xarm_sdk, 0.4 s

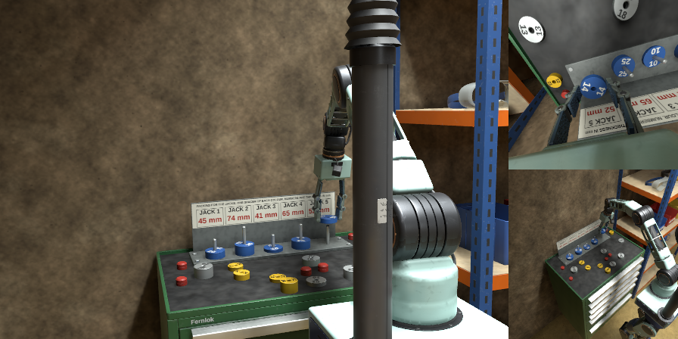R 681 -116 108, 21 1 -98, -2 100 1, 57. Base. Camera -647 432 440, 96 -23 -13, -24 -97 -3
arm.set_servo_cartesian([680.6, -115.9, 108.1, 179.7, 11.9, -179.0])
arm.set_gripper_position(350)
base.move(0.0, 0.0, 0.0)

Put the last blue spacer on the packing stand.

arm.set_servo_cartesian([680.1, -115.4, 89.2, 179.7, 12.0, -179.0])
arm.set_gripper_position(284)
base.move(-0.2, 0.0, 0.0)
